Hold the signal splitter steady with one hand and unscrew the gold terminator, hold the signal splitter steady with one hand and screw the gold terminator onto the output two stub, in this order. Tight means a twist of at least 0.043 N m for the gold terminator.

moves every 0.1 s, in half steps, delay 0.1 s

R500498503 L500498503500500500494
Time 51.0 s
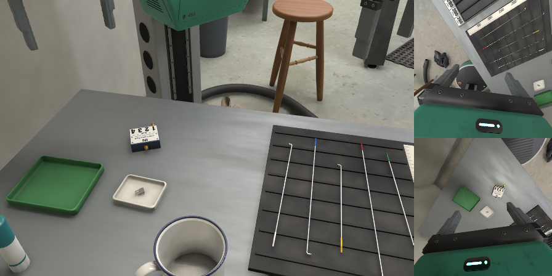C539 R447552380500600500580500560110e366537400 L565558381500600500420500440110e605524462

R508508507500504500500 L492498501498500506500
R522522511500508500495 L478500494494500510487
R538542517500512500500 L459502486490500521500
R548560521500518500495 L443502480485498529487
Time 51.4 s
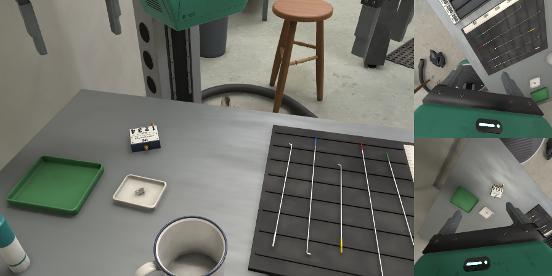C539 R451557382500600500583500556105e366534400 L560559379492600496420492440091e605526462

R553574522499522502500 L434502475484498534500
R548580521498524499500 L432502475483498535487
R541586517498524499500 L432502475481498537500
R534590513498524499500 L432502475483500535487
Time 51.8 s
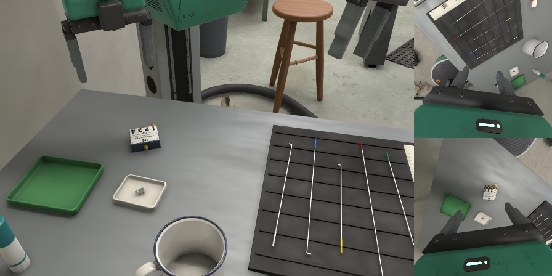C539 R460572385500600500590500543101e368526398 L548559373471594485426468441065e605532461

R526590512498524499500 L432500475481500534500
R519594509500524497500e524486478 L430498477481498537494
R510582506500520497500e523494480 L443498480484498531500
R506564505498516499500e519496482 L455498485488500524500
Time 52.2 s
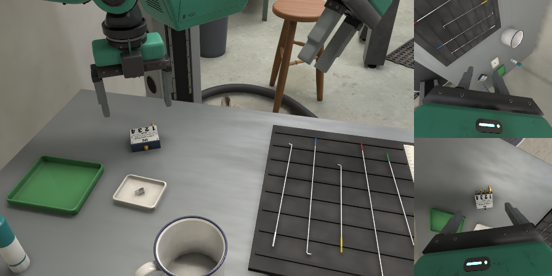C539 R465594387500600500597500525101e375519393 L532560367446580473439441447046e603545459

R503538503 L472496492493500515500
hold
R500500503500502500500
hold
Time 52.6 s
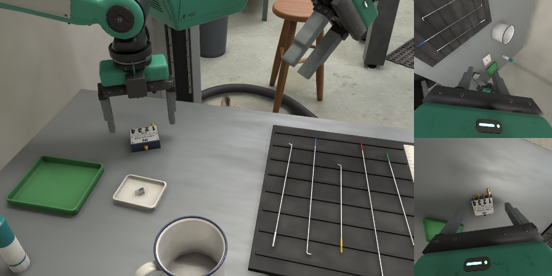C539 R465599387500600500598500521101e376518392 L528560365441575470443435449046e602548459

hold
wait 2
R500496503 L500498506
hold
R499496504
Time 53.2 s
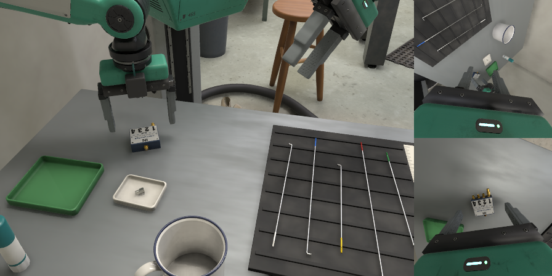C539 R465599387500600500598500521101e376518392 L528560366441575470443435449046e603548459

hold
hold
R500510503500498500500 L500496503525466514500
R499522504500496500500 L500496503552434526500
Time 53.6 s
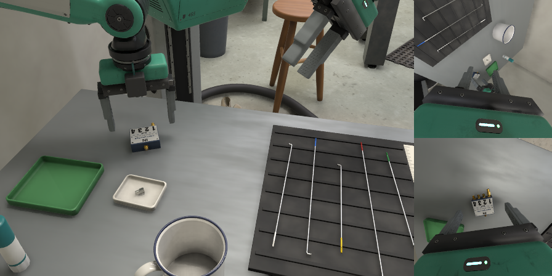C539 R465600387500600500598500521101e376518392 L528560365441575470451437439046e603548459

R499532504 L502498504563422531500
R497536503 L502498504565420532500
R499530502 L500498503562418532500
R500520503498498499460 L500498503563418531500
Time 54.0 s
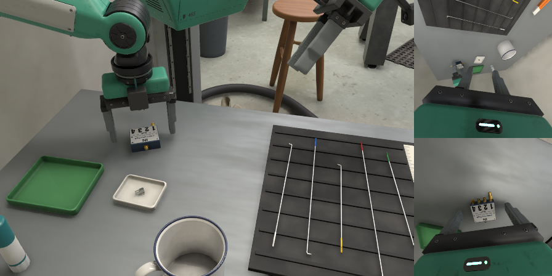C539 R465607388500600500597500523101e378518390 L528560365441575470511471405046e604546460

R500508503498498499460 L500498503563420531500
R500502503500500500460 L500496503563420534500
R500498503500502500460 L502496504562420532500
R500498503500500500490 L502498504557426528500
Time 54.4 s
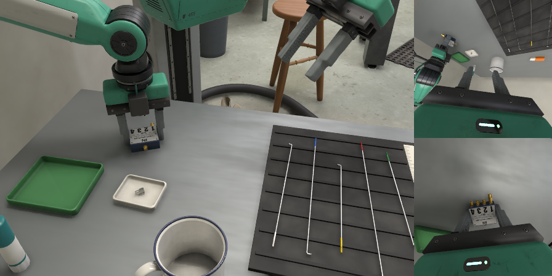C539 R465608388500600500597500523054e379519390 L528559365441575470560516422046e604545460

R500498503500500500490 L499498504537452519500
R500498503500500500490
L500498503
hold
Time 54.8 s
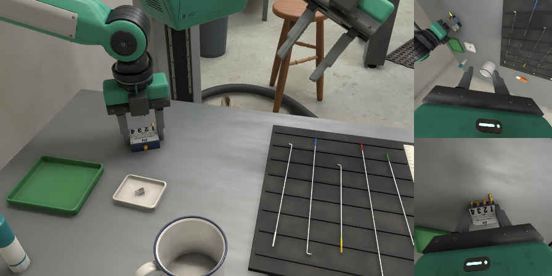C539 R465609388500600500597500523054e379519390 L528560366441575470576539448046e605543460

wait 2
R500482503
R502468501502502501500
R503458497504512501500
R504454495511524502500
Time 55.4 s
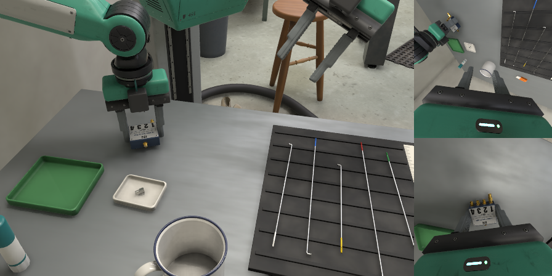C539 R465604387500600501598500521054e378518391 L528560366441575470576538447046e605543460

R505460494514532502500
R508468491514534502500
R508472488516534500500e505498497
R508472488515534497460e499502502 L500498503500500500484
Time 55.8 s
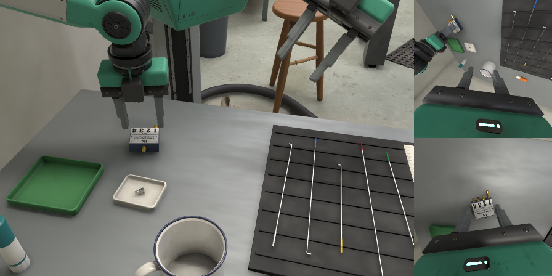C539 R466597385500599511600500498044e378516391 L528560366441575470576538447046e605543460

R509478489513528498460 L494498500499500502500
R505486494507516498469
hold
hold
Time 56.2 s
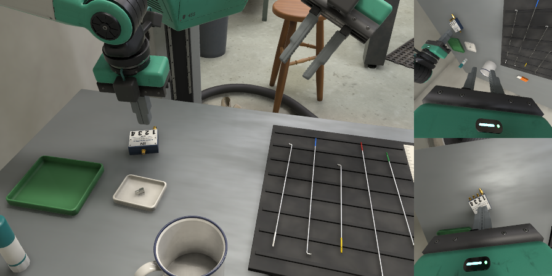C539 R468593383504598519598500481000e378516392 L528560365441574470576539447030e604544460

R500498503500500500540
R499502504497494500540
R495506506492488501540
R492510509486482501540
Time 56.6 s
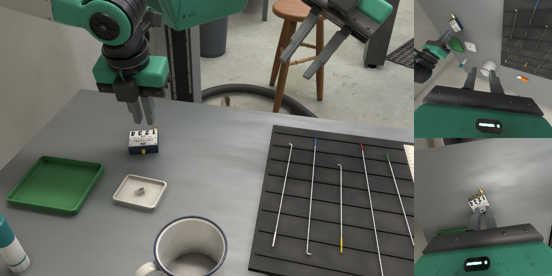C539 R467594383503598517599499484034e377516392 L528560365441574470576539447030e604544460

R492514509483478501540
R492516509483476501537
R492516509485476503500
R492512509486480501500
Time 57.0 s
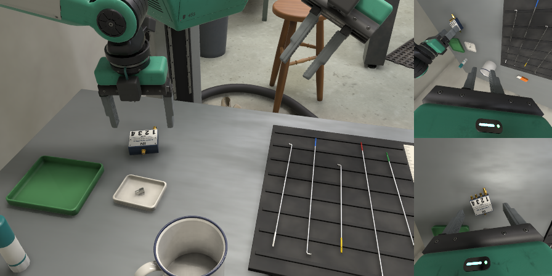C539 R466597384501600508600499498100e377517392 L528560365441574470576539447030e604544460

R493508508489484501500
hold
hold
hold
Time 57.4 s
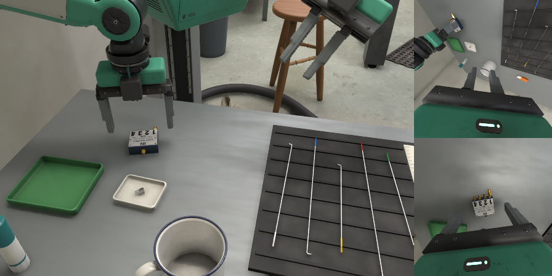C539 R465599385500600500600500510100e376518392 L528560365441574470576539447030e604544460

R500510503
R500524503500498500500
R500534503
R502534501
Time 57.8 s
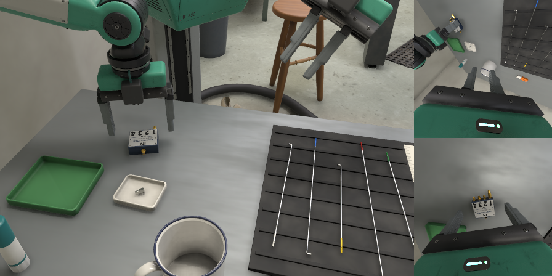C539 R465602385500600500599500510100e377518392 L528560365441574470576539447030e604544460

R502528501
R500518503
R500508503
hold
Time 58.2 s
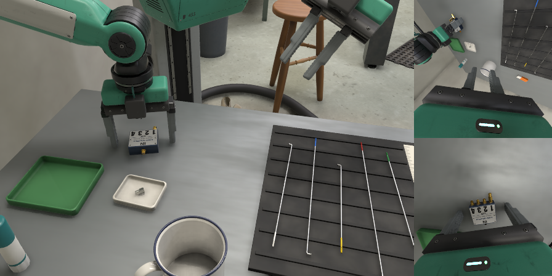C539 R465609385500600500599500511100e379517389 L528560365441574470576539447030e604544460

R500498503
R499498504500500500460
R499498504500500500460
R500498503500500500460
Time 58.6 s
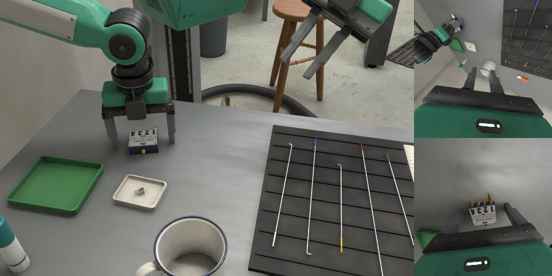C539 R465609385500600500599500511076e379518389 L528560365441574470576539447030e604544460

R500498503499500502460
R500498503499500502460
R500498503500500500490
R500498503500500500490
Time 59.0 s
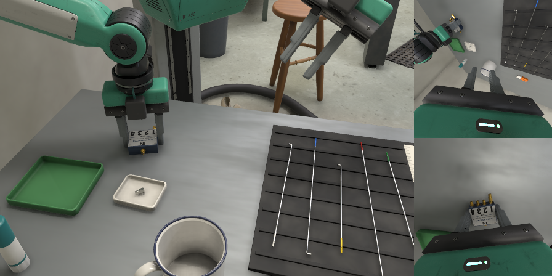C539 R465609385500600500599500511054e380517389 L528560365441574470576539447030e604544460

R499498502500500500490
hold
hold
R500498503
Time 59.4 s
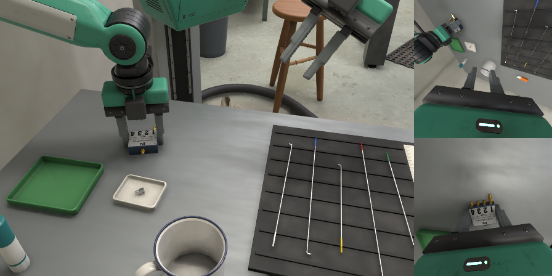C539 R465609385500600500599500511054e380517389 L528560365441574470576539447030e604544460

hold
hold
R502484501 L500498503500500500494
R502468501500502500500
R503456497506512500500
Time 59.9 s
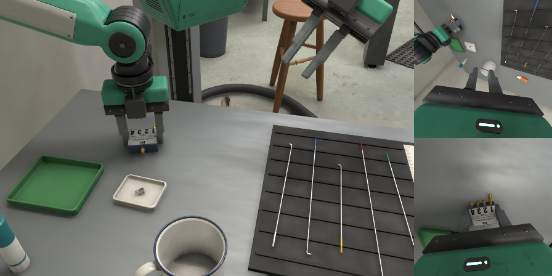C539 R465606385500600500599500510054e379517390 L528560365441575470576539447024e604544460

R504452495513524500500
R508456494516532500500e496496502
R509464492517534499500e500498500 L500498503
R509468489518534497500 L493498499499500504500
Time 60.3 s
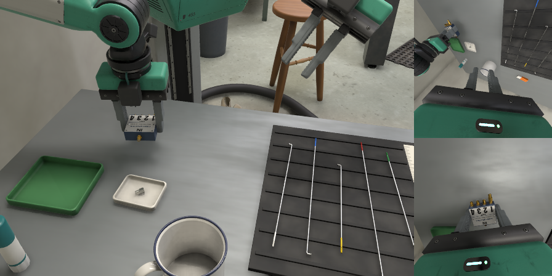C539 R466597383501599511599500489054e378517391 L528560365441575470576539447024e604544460

R512468484517534496500 L485498495496500507500
R514472481515534495500 L477498493494500513500
R516474479515534495500 L471498491491500516500
R515476476515534495500 L467500490491500519500
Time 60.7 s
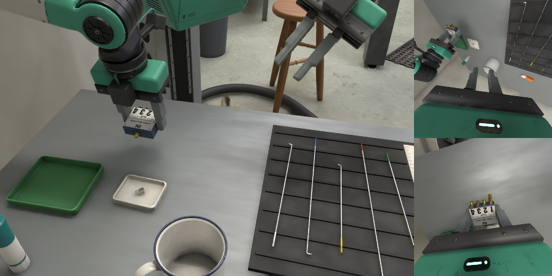C539 R469592379509597522593500464054e378516391 L523560363434568467572543446024e603548459

R518478473515534492500 L465498488491500519500
R522478469513534491500 L461504487493498515500
R522480466513532491500 L458514485494498510500
R523482461513534488500 L456524483
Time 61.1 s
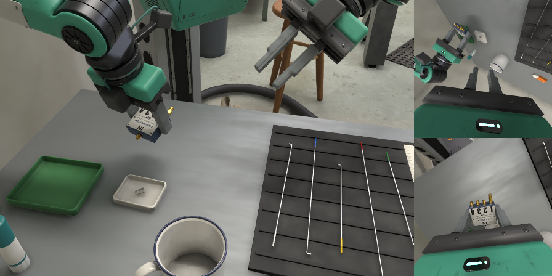C539 R473588372519594529583500444054e378515391 L515561360428559463568548444024e600553458

R525486458513534488500 L458528482
R525486456510534488500 L458530482
R528488453510534488500 L459530483
R529490448510534485500 L459530483
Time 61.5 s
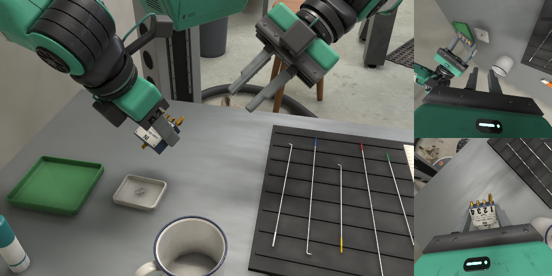C539 R479585361537588531563500423054e380515389 L505568355427558463567548444024e591557453

R529492445507532485500 L459530483
R524494454505526488500 L462528486
R518494468504520490500 L468522488
R510494485 L478514492
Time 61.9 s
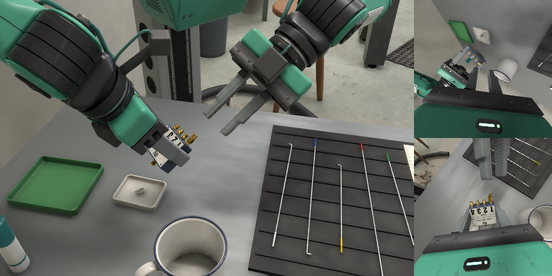C539 R484585351550582527547500412054e383515387 L497575351427558463567548443024e584559450

R504496498 L485508495
L493504499
hold
hold
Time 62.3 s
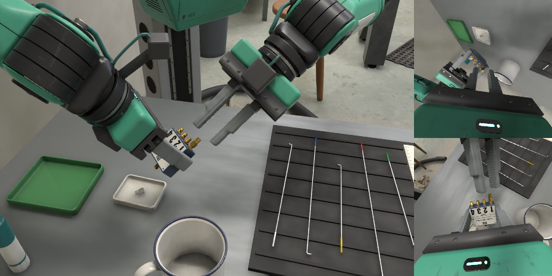C539 R485584350551582526546500411054e383515387 L495576349427558463567548443024e582560449

hold
hold
hold
L502496504
R499496504
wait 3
L497498503471522488494
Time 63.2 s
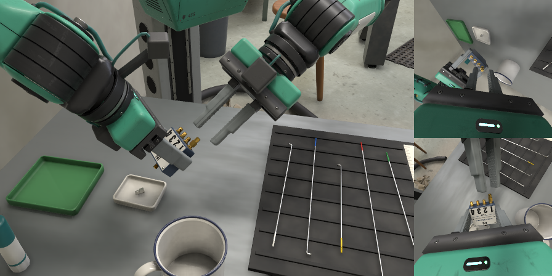C539 R485584350551582526546500411054e383515387 L495576349427558463567548444024e582560449

L497498503443546474500
L496500502431554467500
L496500502431552467500
L496500502431552467500
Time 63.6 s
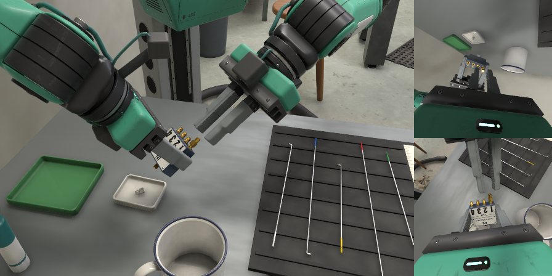C539 R485584350551582526546500411054e383515387 L494576349427557463545500411018e581562449

L499498502431552467500
L497498500429554465500
L497500500429554465500
L496500502432552465500
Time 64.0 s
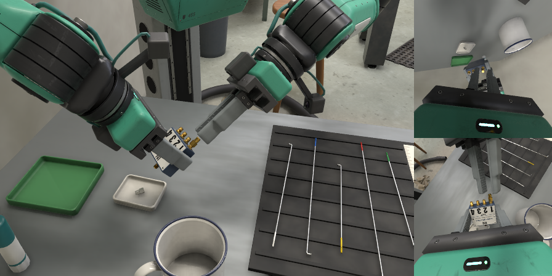C539 R485584350551582526546500411054e383515387 L493577349426557463502447415018e579563449

L497500503432552465500
L497500503431552467500
L496500502431554467500
L496498502429554465500
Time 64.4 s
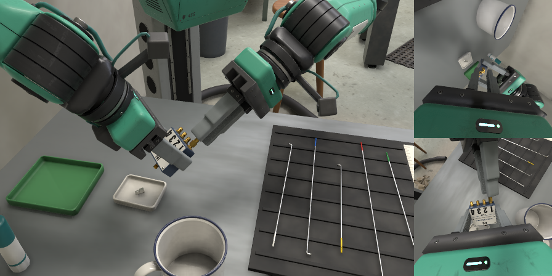C539 R485584350551582526546500411054e383515387 L493577348426557463458419459018e578564449

L496498502429552465500
L499500502429554465500
L499500502435550468500
L499500502450538475500
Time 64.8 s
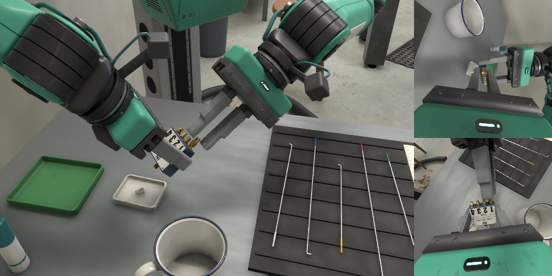C539 R485584350551582526546500411054e383515387 L492578348426557463434428521018e577565448

L497498503468524482500
L500498503484512491500
hold
hold
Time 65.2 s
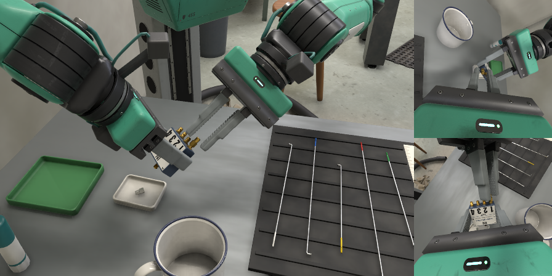C539 R485584350551582526546500411054e383515387 L492578348427557463432438539018e577565448

hold
L497498503
L496500502
hold
hold
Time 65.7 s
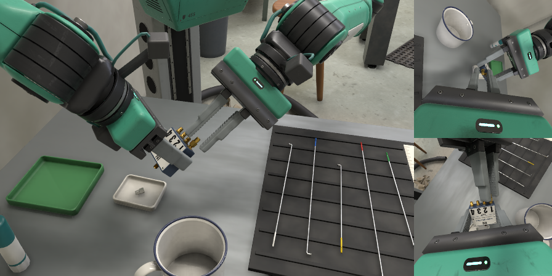C539 R485584350551582526546500411054e383515387 L491578348427557463432438539018e576565448

L500498503500500500482
hold
hold
hold
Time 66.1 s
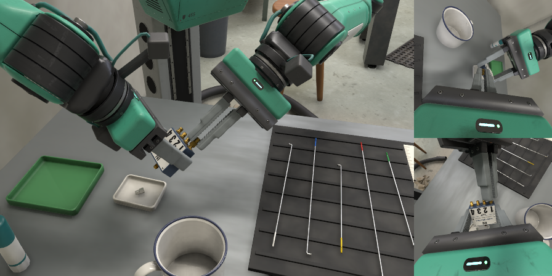C539 R485584350551582526546500411054e383515387 L491578348427557463432438538007e576565448

L502496504
hold
R500496503
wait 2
L500498503532474518500
L500498503566448534500
L502498504579440540500
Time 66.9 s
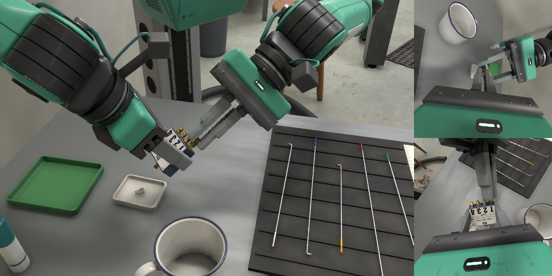C539 R485584350551582526546500411054e383515387 L491578347427557462436424510007e577564448

R500496503500502500500 L502496504581438541500
L500498503581438541500
L499496504581438541500
L499498504581438541500e496500499
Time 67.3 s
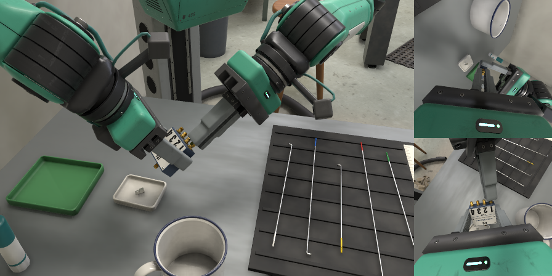C539 R485584350551582526545500411054e383515387 L491578347427557463467422447007e577563448

L500496506581438541500
L500496506581438541500
L500496503581438541500
L500496503582436542500
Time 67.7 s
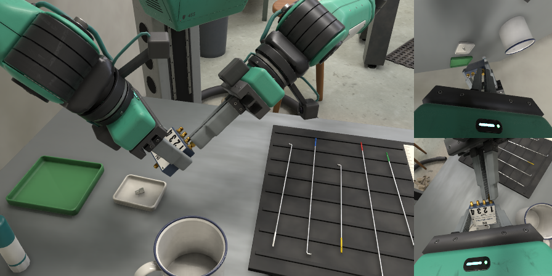C539 R485584350551582526545500411054e383515387 L491578348427557463521466408007e577563448

L499496504581438541500
L500496506581438541500e496502499
L500496506581438541500
L500498503579438540500
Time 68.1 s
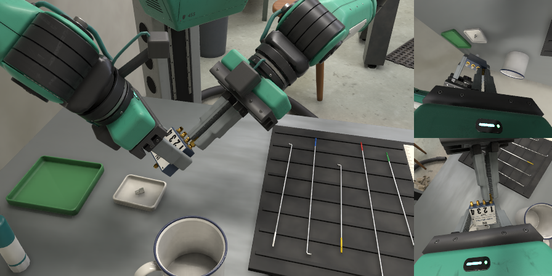C539 R485584350551582526545500411054e383515387 L491578348427557463562532428007e578562448

L500496503581438541500
L500496503581438541500
L500496503581438541500
L502496504581436541500
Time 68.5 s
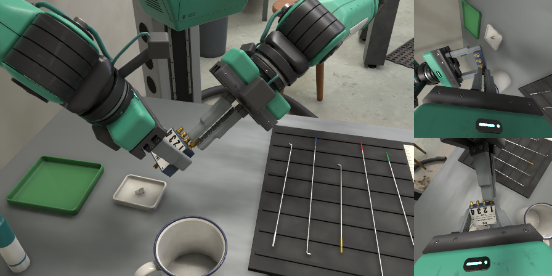C539 R485584350551582526545500411054e383515387 L491578348426557463560580503007e578560448

L500496506579438540500
L500498506579438540500
L500496503581438541500
L500496503581438541500
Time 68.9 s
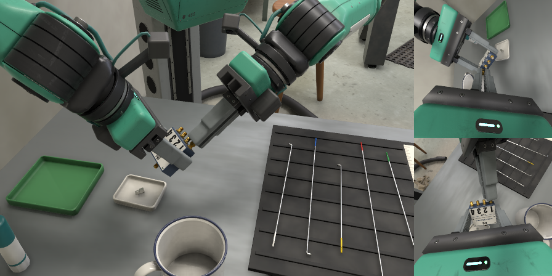C539 R485584350551582526545500411054e383515387 L491578348427557463518569570007e580557448

L500496503581438541500
L500496506581438541500
L500498506581438541500
L500498503579438540500
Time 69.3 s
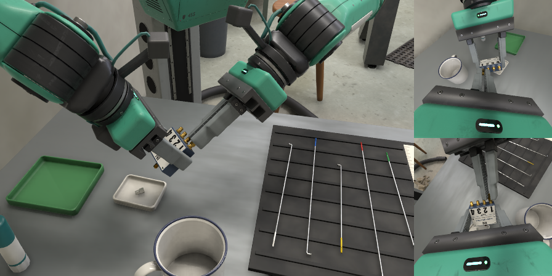C539 R485584350551582526546500411054e383515387 L491578348427557463464515592007e581554448

L500496503578442538500
L499496504557456528500
L500498506534474516511
L500496506516488509500
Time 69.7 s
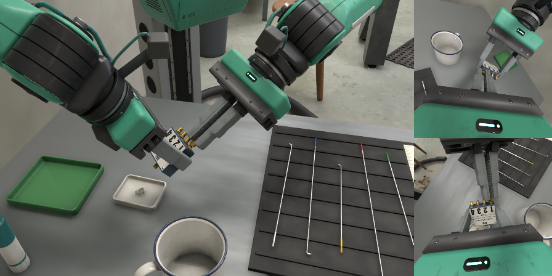C539 R485584350551582526545500411054e383515387 L491578348427557463438468572018e581551447

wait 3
L500498503
hold
hold
L500498503466526484500
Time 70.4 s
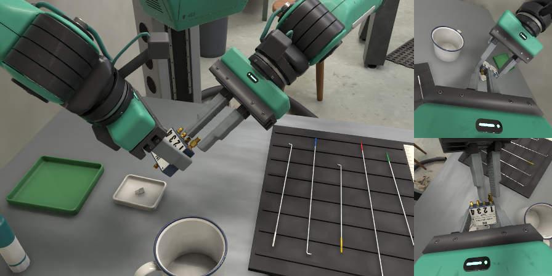C539 R485584350551582526545500411054e383515387 L491578348427557463438465570018e581551447

L502498504431552467500
L502498504419562459500
L502496504419562459500
L500496503418562461500
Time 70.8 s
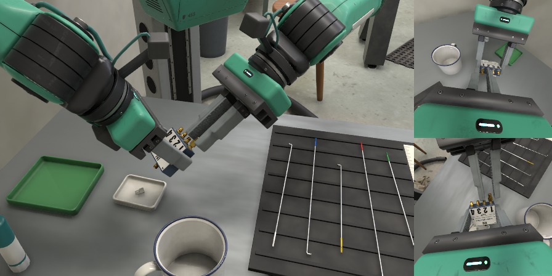C539 R485584350551582526545500411054e383515387 L492578348427557463460508591018e581553448

L500498503418562461500
L500498503418562461500
L500498503416562459500
L500498503419562459500
